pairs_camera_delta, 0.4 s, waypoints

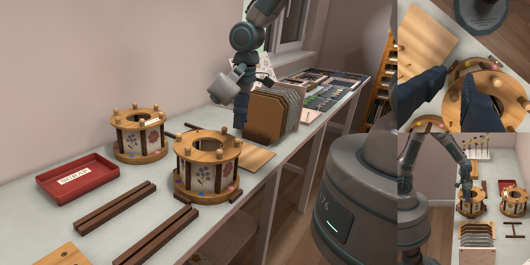R 121 -25 786, -3 91 41, -32 38 -87, 29. Base. Camera 496, 2 -90 -43

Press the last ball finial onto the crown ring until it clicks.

position x=+29 y=+4 z=+145 rotation rx=+0.7 ry=+1.5 rz=+0.4 | base forward=+0 left=+0 turn_left=+0.0
